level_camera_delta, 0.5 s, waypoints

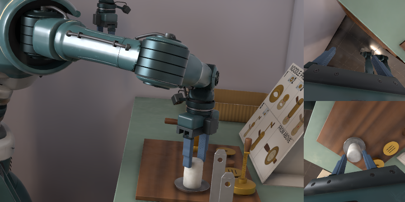R 138 440 1162, 0 100 1, 65 0 76, 49. L -150 279 1818, 0 100 0, 40 0 -91, 110. Base. Camera 1328, 2 25 97, 100 -7 0

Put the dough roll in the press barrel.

R500502500500500500493 L500500500 B500500500
